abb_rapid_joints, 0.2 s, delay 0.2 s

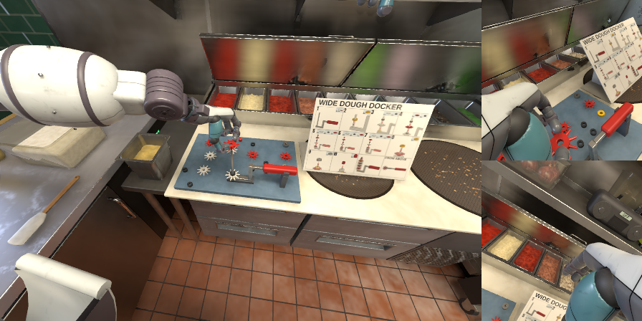R joints 112 35 -53 102 68 -111 54, 682 -125 1461, 0 0 -100, 100 0 0, 119, tips 21 -14 152, 30 130 154, 6 130 155. L joints 126 68 -117 133 65 -43 67, 561 157 1111, -6 -31 -95, -97 25 -2, 14, tips 25 -34 134, 26 -80 136, 9 -56 80. Torso joints 527. Base. Head 14 48. Camera 156 20 1501, 65 17 -74, 25 -97 0
T_ROB_R: MoveAbsJ [111.7,35.2,-52.6,101.9,67.8,-111.4,54.2], vmax, fine, tool0;
T_ROB_R: g_MoveTo 119.0;
T_ROB_R: Set_thumb [21.3,-13.6,151.9];
T_ROB_R: Set_index [30.0,129.6,153.6];
T_ROB_R: Set_middle [5.7,130.2,154.5];
T_ROB_L: MoveAbsJ [126.5,68.3,-117.2,132.9,64.6,-42.9,67.4], vmax, fine, tool0;
T_ROB_L: g_MoveTo 13.7;
T_ROB_L: Set_thumb [24.6,-33.7,133.5];
T_ROB_L: Set_index [25.9,-79.5,135.9];
T_ROB_L: Set_middle [8.7,-56.0,79.5];
Set_torso [526.8];
Set_base [0.0,0.0,0.0];
Set_head [14.5,47.7];

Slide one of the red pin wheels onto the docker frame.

T_ROB_L: MoveAbsJ [122.6,67.8,-117.5,132.3,59.6,-41.3,69.6], vmax, fine, tool0;
T_ROB_L: g_MoveTo 0.0;
T_ROB_L: Set_thumb [24.4,-35.5,131.9];
T_ROB_L: Set_index [26.6,-75.0,133.8];
T_ROB_L: Set_middle [8.7,-55.0,80.5];
Set_base [0.0,-0.1,0.0];
Set_head [14.4,47.6];
